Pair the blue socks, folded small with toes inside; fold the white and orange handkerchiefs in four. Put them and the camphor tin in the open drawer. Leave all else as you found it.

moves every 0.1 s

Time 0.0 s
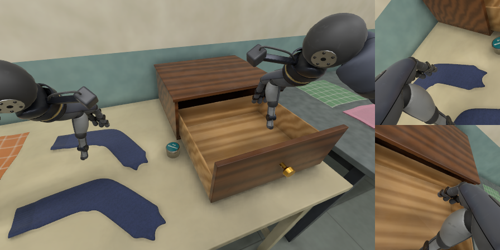C539 R551565345500600500504500600096t515488623i521606624m504606625r487607622l472604602e616550287 L439577332500600500496500400096t515512623i521394624m504394625r488393622l472396602e371562278 E502539

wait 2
Li501500500r500511501l500502501
Li502500500m501500500r500542494l502524507
Li502500500m502500500r502564467l506554496
Lr503551448l507561468
Ll504538454
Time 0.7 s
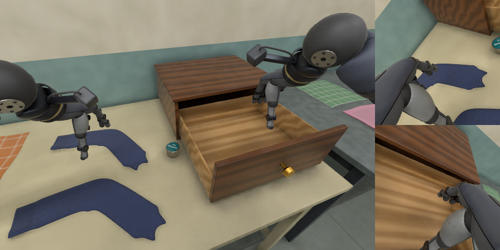C539 R551565345500600500504500600096t515488623i521606624m504606625r487607622l472604602e616550287 L439577332500600500496500400096t515512623i523394624m506394625r489457591l477450598e371562278 E502539

Ll502511463
Ll500500483
Lr500500495l501500494
Ll500500498
Ri501500500r500489501l500498501 Lr500499497
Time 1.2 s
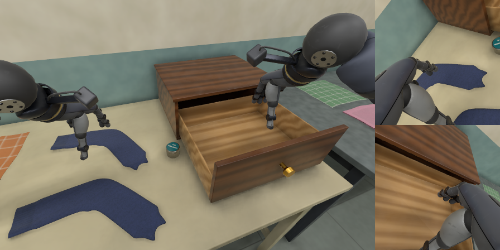C539 R551565345500600500504500600096t515488623i521606624m504606625r487607622l472604602e616550287 L439577332500600500496500400096t515512623i523394624m506394625r490460567l479461560e371562278 E502539

Ri502500500m501500500r500458494l502476507
Ri502500500m502500500r502437467l506446496
Rm502500500r503449447l507439468
Rr502476456l505461455
Rr501496479l501489465
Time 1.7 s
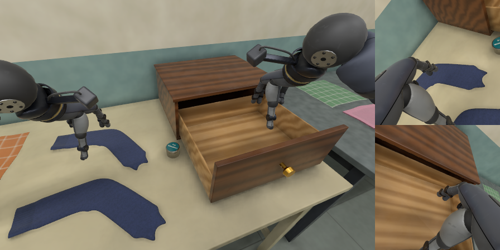C539 R551565345500600500504500600096t515488623i523606624m506606625r490540574l479538577e616550287 L439577332500600500496500400096t515512623i523394624m506394625r490459567l479461560e371562278 E502539

Rl500501483
Rr500500498
R500498500r500501496l501500497 L500498500
R500494500e500495500 L500494500e500495500
R500489500r500500498e500489500 L500489500e500489500
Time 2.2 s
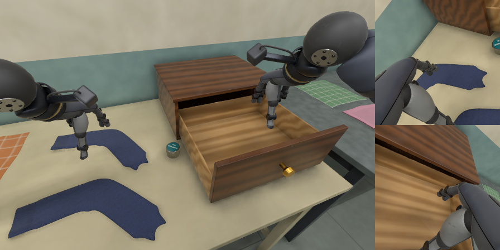C539 R551565345500600500504500600096t515488623i523606624m506606625r490540567l479539560e616550287 L439576332500600500496500400096t515512623i523394624m506394625r490459567l479461560e371562279 E502539

R500484499r500500499e500484500 L500485499e500483499
R500480499e500480500 L500480499e500480499
R500476500e500476500 L500475500e500477501
R500474500e499476501 L500473500e501477502
R500475500e499477501 L500475500e501477502
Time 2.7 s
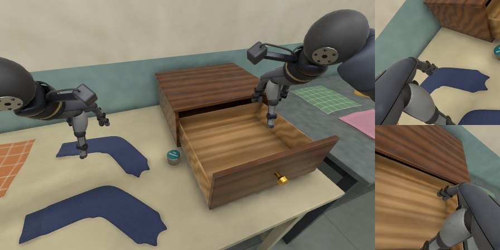C539 R551564345500600500504500600096t515488623i523606624m506606625r490540566l479539560e616549288 L439575332500600500496500400096t515512623i523394624m506394625r490459567l479461560e371562279 E502539

R500477500e500478500 L500478500e500478501
R500482500e500482500 L500482500e500482500
R500482500e500483500 L500482500e500483500
R500483500e500483500 L500483500e500483500
R500485500e500484500 L500485500e500484500
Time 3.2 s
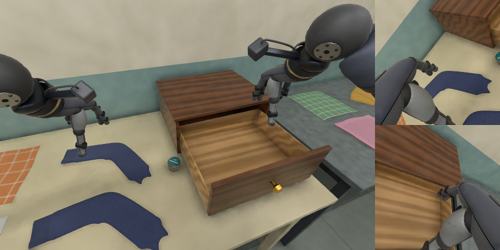C539 R551563345500600500504500600096t515488623i523606624m506606625r490540566l479539560e616548288 L439574332500600500496500400096t515512623i523394624m506394625r490459567l479461560e371561279 E502539

R500486500e501485500 L500486500e500485499
R500481500e500481500 L500481500e500481500
R500481499e500481500 L500480500e500480500
R500480499e500481500 L500480499e500481500
R500481500e500481500 L500482499e500481500
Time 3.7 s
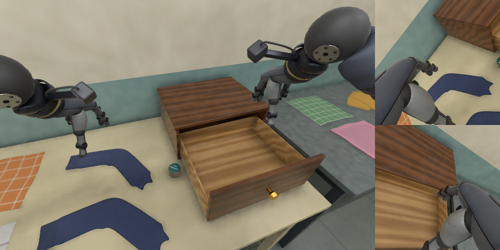C539 R551563345500600500504500600096t515488623i523606624m506606625r490540566l479539560e616549288 L439575332500600500496500400096t515512623i523394624m506394625r490459567l479461560e371562279 E502539

R500484500e500483500 L500484500e500483500
R500484500e500484500 L500483500e500484500
R500482500e500482500 L500482500e500483500
R500481500e500482500 L500482500e500482500
R500484500e500484500 L500484500e500483500
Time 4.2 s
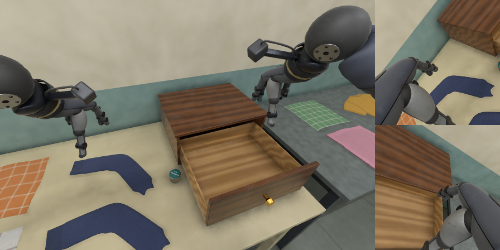C539 R551563345500600500504500600096t515488623i523606624m506606625r490540566l479539560e616549288 L439574332500600500496500400096t515512623i523394624m506394625r490459567l479461560e371561279 E502539

R500485500e500485500 L500485500e500485500
R500485500e500485500 L500485500e500485500
R500485500e500485500 L500485500e500485500
R500485499e500485500 L500485500e500485500
R500488499e501486499 L500488500e500485498
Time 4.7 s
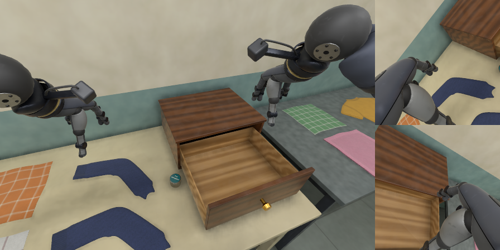C539 R551563345500600500504500600096t515488623i523606624m506606625r490540566l479539560e616548288 L439574333500600500496500400096t515512623i523394624m506394625r490459567l479461560e371561279 E502539

R500493500e502490499 L501493499e498488497
Le499494498
L500500500
hold
hold
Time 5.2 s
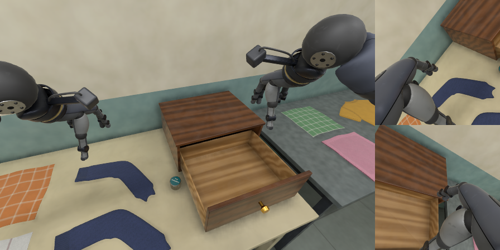C539 R551566345500600500504500600096t515488623i523606624m506606625r490540566l479539560e616550287 L439577332500600500496500400096t515512623i523394624m506394625r490459567l479461560e371562278 E502539

hold
E499506
E497525
E494546
E493556
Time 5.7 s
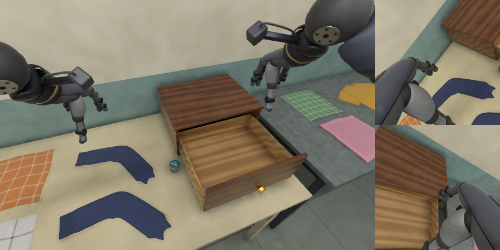C546 R549563347500600500503500600096t515488623i523606624m506606625r490540566l479539560e615548290 L438574333500600500497500400096t515512623i523394624m506394625r490459567l479461560e370560278 E501546

E494544
hold
hold
hold
hold
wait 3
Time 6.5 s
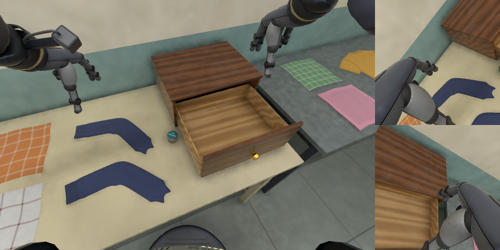C553 R547561349500600500501500600096t515488623i523606624m506606625r490540566l479539560e614545294 L436572333500600500499500400096t515512623i523394624m506394625r490459567l479461560e369558277 E500553

B500500497
B500500491
B499500482
B499500473
R502500499 B499500466
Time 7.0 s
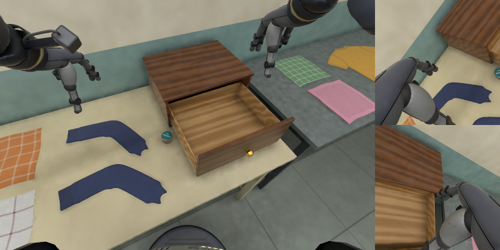C553 R547561349500600500501500600096t515488623i523606624m506606625r490540566l479539560e613545295 L436572333500600500499500400096t515512623i523394624m506394625r490459567l479461560e369558275 E500553

L502499500 B499500459
R502500500 B499500452
B498500445
B498500440
B498500435
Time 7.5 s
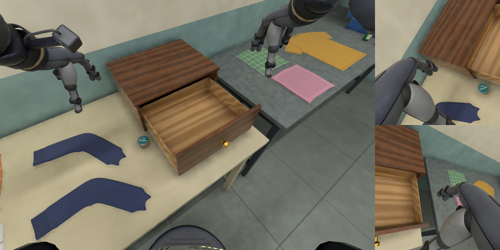C553 R548561349500600500501500600096t515488623i523606624m506606625r490540566l479539560e613545296 L436572333500600500499500400096t515512623i523394624m506394625r490459567l479461560e368558274 E500553

L501500500 B498500430
R501500499 B498500426
B498500423
B498500420
B497500418
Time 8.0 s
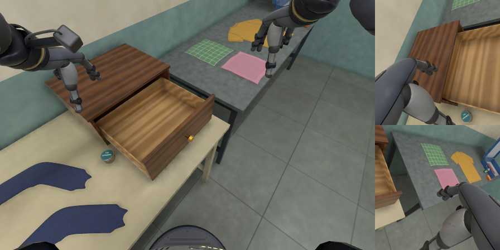C553 R548561349500600500501500600096t515488623i523606624m506606625r490540566l479539560e612546297 L437572333500600500499500400096t515512623i523394624m506394625r490459567l479461560e368558273 E500553

B497500417
B497500417
B498500417
B498500419
B498500421
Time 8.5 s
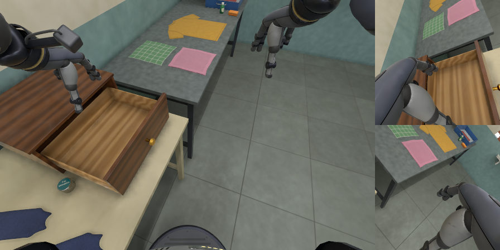C553 R548561349500600500501500600096t515488623i523606624m506606625r490540566l479539560e612546296 L437572333500600500499500400096t515512623i523394624m506394625r490459567l479461560e368558274 E500553

B497500424
L500499499 B497500427
B498500432
B499500437
R499500501 B498500443
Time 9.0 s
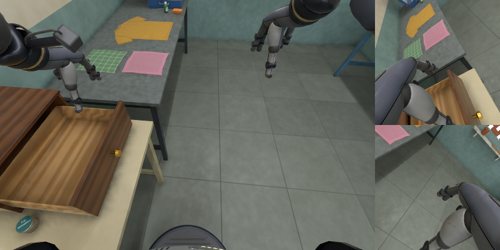C553 R548561349500600500501500600096t515488623i523606624m506606625r490540566l479539560e613546296 L437572333500600500499500400096t515512623i523394624m506394625r490459567l479461560e368558275 E500553

B498500450
L499500499 B499500456
B499500463
R499500500 L499500499 B499500471
B499500479
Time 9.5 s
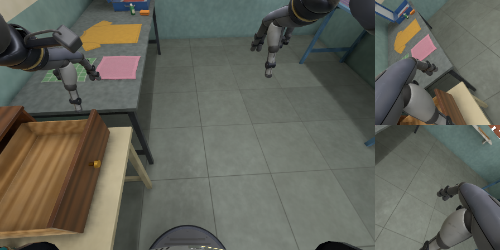C553 R547561349500600500501500600096t515488623i523606624m506606625r490540566l479539560e614546294 L436572333500600500499500400096t515512623i523394624m506394625r490459567l479461560e369558276 E500553

R498500500 B499500486
L498500500
B496500499
R499499500 B488500501
B477500500
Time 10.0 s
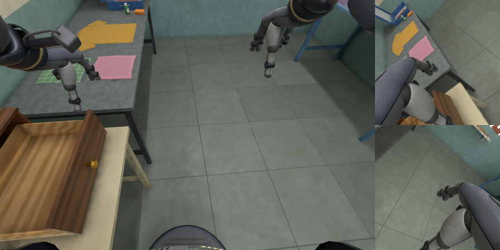C553 R547561349500600499501501600096t515488623i523606624m506606625r490540566l479539560e614545293 L436573333500600499499499400096t515512623i523394624m506394625r490459567l479461560e369558277 E500553

B467500500
B458500499
B450500499
B444500500
B439500500
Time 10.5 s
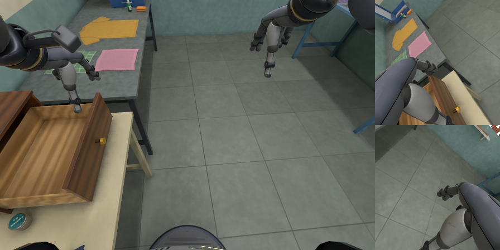C553 R547561349500600500501500600096t515488623i523606624m506606625r490540566l479539560e614545297 L436572333500600500499500400096t515512623i523394624m506394625r490459567l479461560e369558280 E500553

B435500500
B433500500
B432500500
B432500500
B434500500
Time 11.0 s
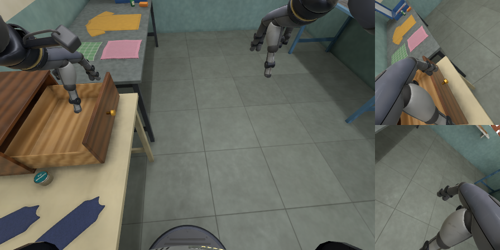C552 R547561349500600500501500600096t515488623i523606624m506606625r490540566l479539560e614545297 L436572333500600500499500400096t515512623i523394624m506394625r490459567l479461560e369558281 E500553

B438500500
B443500500
B450500500
B457500500
B466500500
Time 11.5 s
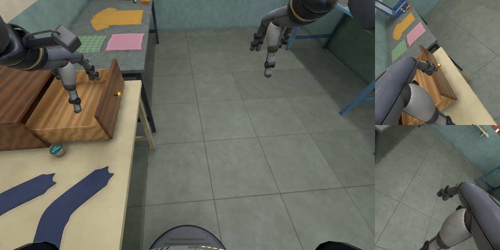C552 R547561349500600500501500600096t515488623i523606624m506606625r490540566l479539560e614545296 L436572333500600500499500400096t515512623i523394624m506394625r490459567l479461560e369558280 E500553

B475500500
B485500500
B494500501
B500500506
B503500515
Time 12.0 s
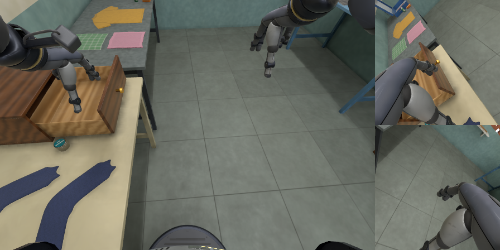C553 R547561349500600500501500600096t515488623i523606624m506606625r490540566l479539560e614545293 L436572333500600500499500400096t515512623i523394624m506394625r490459567l479461560e369558277 E500553

B504500526
L498500498 B504500536
R497499499 B505500544
B506500552
B508500559
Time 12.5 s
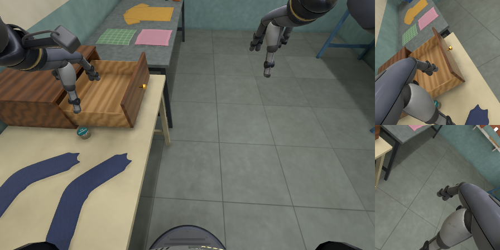C552 R547561349500600500501500600096t515488623i523606624m506606625r490540566l479539560e616545291 L436572333500600500499500400096t515512623i523394624m506394625r490459567l479461560e370558279 E500553

B508501565
B509501570
B510501575
B510501578
R499500500 L499500499 B510501580
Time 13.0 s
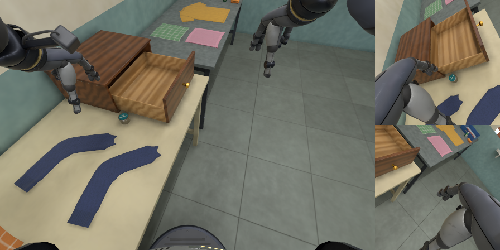C553 R547561349500600500501500600096t515488623i523606624m506606625r490540566l479539560e616545290 L436572333500600500499500400096t515512623i523394624m506394625r490459567l479461560e371558280 E500553

B510501581
B510501580
B510501579
B510501576
B509501572
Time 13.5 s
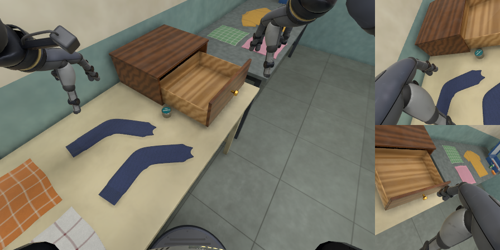C553 R547561349500600500501500600096t515488623i523606624m506606625r490540566l479539560e616545290 L436572333500600500499500400096t515512623i523394624m506394625r490459567l479461560e371558279 E500553

L500500500 B509501566
B508501560
B507501554
L501499500 B505501546
B505500537
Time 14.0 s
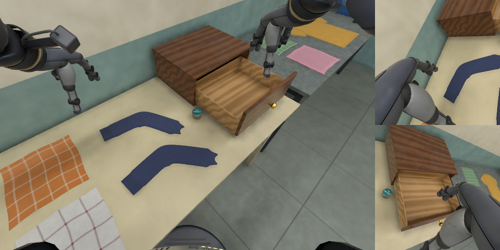C553 R547561349500600500501500600096t515488623i523606624m506606625r490540566l479539560e615545292 L436572333500600500499500400096t515512623i523394624m506394625r490459567l479461560e370558278 E500553

B504500528
R502500499 B502500519
L502500500 B501500509
R502500499 L502500500
hold
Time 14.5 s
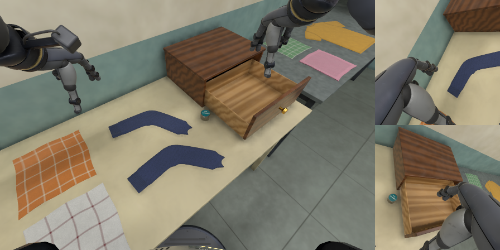C553 R547561349500600500501500600096t515488623i523606624m506606625r490540566l479539560e614545294 L436572333500600500499500400096t515512623i523394624m506394625r490459567l479461560e369558277 E500553

R501500500
hold
hold
R496506501500497500500t500505501i500491501m500494500 L498506502500502500500t500495501i501509501m500506500
R491515503500494500500t500512501i500485501m500488500 L496513506500506500500t500488501i501515501m500512500
R484528507500490500500i501486501m500488500 L493524511500510500500i500514500m500512500
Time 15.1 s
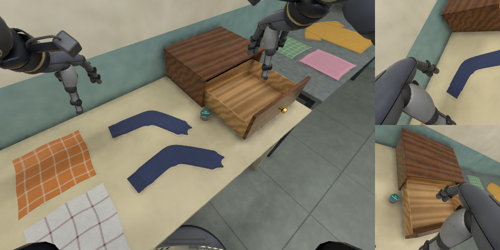C552 R545564350500600500497500600090t515493624i523596626m506600625r490540566l479539560e614547294 L435575335500600500495500400090t515507624i524404626m506400625r490459567l479461560e368559275 E500553

R478539510500485500500t500513500i501489500m500488500 L490533515500514500500t500487500i500511500m500512500
R474545511500483500500t500513500i500489500m500488500 L488539518500517500500t500487500i500512500m500512500
R473546511500482500500t500514500i500489500m500488500 L487540519500518500500t500486500i500512500m500512500
R473547510500482500500t500512500i500496500m500488500 L488541519501518500500t500488500i500505500m500512500
R473548511501482501500t500504500i500495500m500495500e490521506 L488541519501517499500t500496500i500504500m500505500
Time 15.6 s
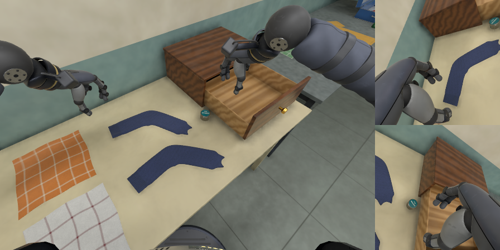C553 R532587356501600499466501594052t515513624i524580626m506581625r490540566l479539560e610560298 L430595344500600499465499406052t515487624i524421625m506419625r490459567l479461560e365564266 E500553

R473548511501482501500t500503500m500496500 L488541519500517499500t500497500m500504500
R473547511500481500500 L488541519500518500500r500500499
R473547511500481500500t501512499i499494499m500493499r500501498l500500498 L488541519501518500500t500489499i499506500m500506499r500500497l500500498
R473547511501482501500t500503500i500498500m500498500r500500499l500500499 L487541519501517500500t500497500i500502500m500502500r500500499l501500500
R473547511501482501500t500499500i500501500m500501500r500500501 L488541518501518500500t500501500i500499500m501500500r500500501
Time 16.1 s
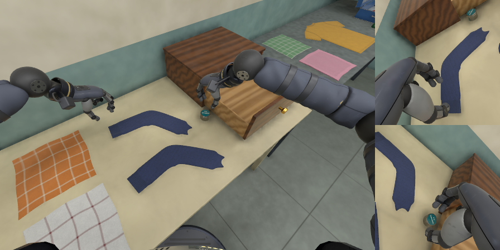C553 R517613362500600500436501577037t516522624i523574625m506574625r490540565l479539559e601572302 L423618354500600499437500423038t515479624i523426625m506425625r490459565l479461559e367571268 E500553

R473547511500482501500m500503500r500500501l500500501 L489540518501518500500l500500501
R473547511500482500500 L488540519501518500500
R473547511501482500500e469518509 L488541519500518501500m500499500e518518523
R474546511501483501500e467518508 L488540519500517501500
R475544510500485501500e463519507 L488539518501515500500
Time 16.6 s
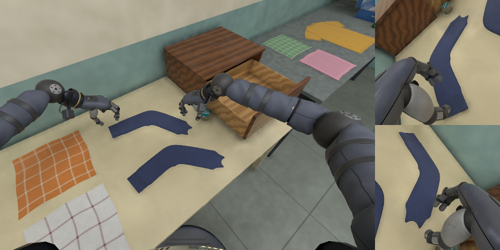C553 R503639368500600500414500551045t515517624i523577625m506577625r490540566l479539560e585583307 L417640365500600499415500448045t515483624i524423625m507423625r490459566l478461560e377581279 E500553

R477540509500489500500 L489536516501510500500
R479534508501494500500 L490532515501506501500
R485524506 L492523511
R491514503501499500500 L496514506
R497505501 L498506502
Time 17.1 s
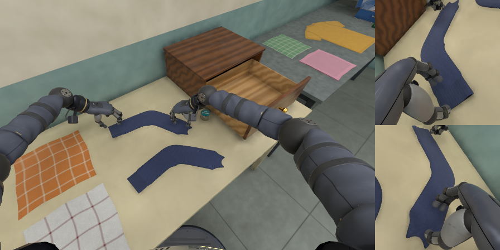C553 R493655372500600500409500541045t515517624i523577625m506577625r490540566l479539560e569590308 L412655371500600500410500457045t515483624i524423625m507423625r490459566l478461560e387588288 E500553

hold
R500500500 L500499500500500500500
hold
L500500500
hold
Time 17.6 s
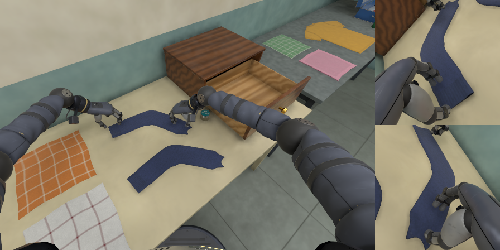C553 R493656372500600500409500541045t515517624i523577625m506577625r490540566l479539560e569590308 L412656372500600500410500457045t515483624i524423625m507423625r490459566l478461560e388588288 E500553

R502502499 L502502499
R504506499 L504506499
R506510500 L506511500
R507513500 L506513500
R505514500 L505514500
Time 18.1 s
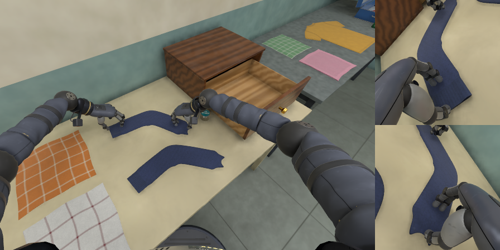C553 R495660372500600500409500541045t515517624i523577625m506577625r490540566l479539560e569592307 L414660371500600500410500457045t515483624i524423625m507423625r490459566l478461560e389590289 E500553

R503514499 L503513499
R501512499 L501511499
R501511499 L500511499
R501512500 L500513500
R501513500m501500501
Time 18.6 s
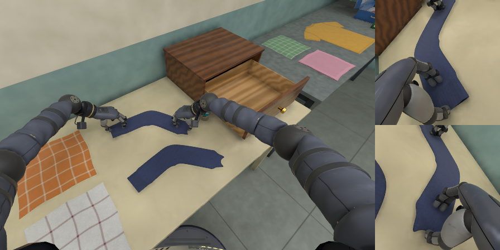C552 R495663373499600501409498541045t515517624i523576625m506577625r490540566l479539560e567594308 L415663373500600501410501457045t514484624i523424625m506424625r490459566l478461560e391592291 E500553

Ri501501500 L499514500
Lt501498501
hold
Rt500500501m500501501 Li501498501
Lm499498501
L499513499
R501510500i500501501m500501501 L499511499t501498500i500497500
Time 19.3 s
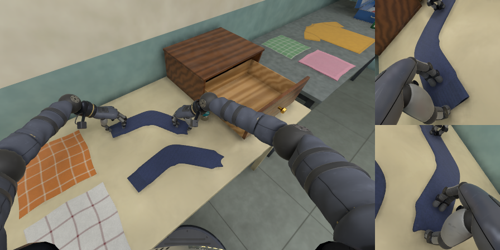C552 R495663374499600501409499541045t515517625i524576625m506576625r490540566l479539560e567594308 L415663373500600501410500457045t515484625i524424626m506423625r490459566l478461560e391592291 E500553

R501507500 L499507500t501498500
R501504500 L500504500m500499501
R500502500t500505500i500497500m500497501 L501502500t501495500i500503500m500504500
R499502500t500506500i500494500m500495500 L502502501i500505500m500505500
R498502500t500506500m500495500 L502502501t500495500m500505500
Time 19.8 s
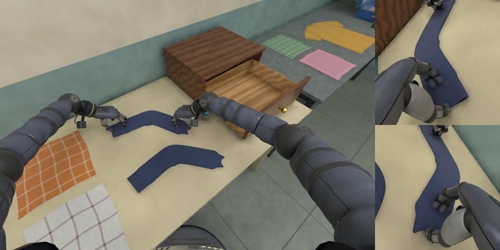C552 R495662372499600500409499541037t515521625i524573626m506573625r490540566l479539560e568594307 L416662372500600500410500457039t515480625i523426625m506426625r490459566l478461560e391592290 E500553

R499502501t500506500i500494500m500494500 Lt500495500i500505500m500505500
R499502501t500506500i500494500m500495500 L502502501t500495500i500505500m500505500
R499502501t500506500i500494500m500495500 L502502501t500495500i500505500m500505500
R499502501t500506500i500494500m500495500 L502502501t500495500i500505500m500505500
R499502501t500506500i500494500m500495500 Lt500494500i500505500m500505500
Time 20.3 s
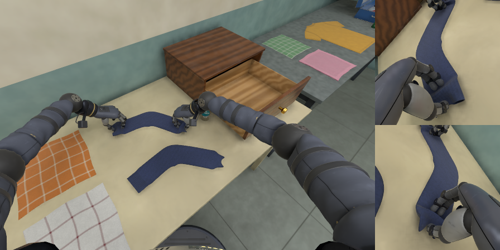C552 R494662373499600500409499541021t515530625i524565626m506566625r490540566l479539560e567594307 L416662372500600500410500457026t515475625i523433625m506433626r490459566l478461560e391592290 E500553

R498502501t500506500i500493500m500495500 L502502501t500494500i500505500m500506500
Rt500506500i500493500m500495500 Lt500494500i500505500m500506500
R499502501t500506500i500493500m500495500 L502502501t500494500i500505500m500506500
R499502501t500506499i500493499m500495500 Lt500494500i500505500m500506500
R498502501t500507499i500492499m500494500 L502502501t500494500i500505500m500506500
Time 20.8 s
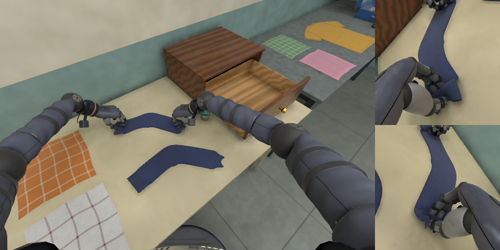C552 R492662373499600500409499541004t516538625i524555626m506558626r490540566l479539560e565594308 L417662373500600500410500457010t514467625i524441626m506442626r490459566l478461560e392592290 E500553

Rt499506499i500493499m500494499 Lt500493500i500505500m500506500
R499502501m500494500 L501502501t501493500i500506500m500506500
R499502501t500507500i499494499m500494500 L501502501t501493499i500506500m500506499
R498502501t500504500m500494500 L501502501t501491499i500506499m500507499
R498501501t500503499m500493499 L501501500t501496499i500507499m500507499
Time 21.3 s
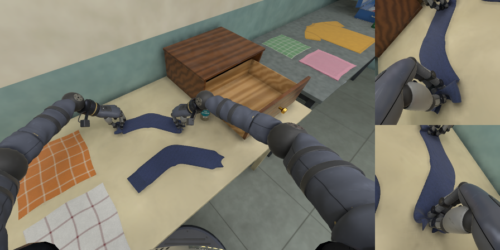C552 R491662374500600500409499541000t515538626i525550626m507552627r490540566l479539560e564593308 L418662373500600500410500457000t514463626i524447626m506447627r490459566l478461560e392592291 E500553

R498499501t501509497i498495498m500494498 L501499501t501493498i499504499m500503498
R498494501t501516496i498494498m499493497r500500497l500500498e502493504 L501494501t501487496i498506498m499506497r500500498l500500498
R498487501t501516496l501500497e504491505 L501487501t501485496i498506498r500500497l501500497
R499486500r500500497 L501486500m499506497
R500489499t501515496i498494498r500500497l501501497 L501489499r500500497l501499497
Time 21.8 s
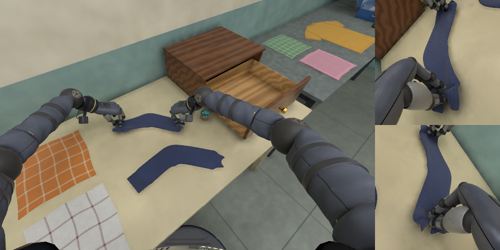C553 R490657374500600500409500541000t514539626i524549625m506551627r490540563l479539557e565590309 L419657373500600500410500457000t514462626i524449626m506447627r490460564l479461557e391590290 E500553

Rr500500497 Lr500500497
R500499501r500500497l500500498 Ll500500498
Rr500500497l500500498 Lr499500497l500500498
R500500500 L501500500
Rr500501498l500501498 Lr500499497l500499498
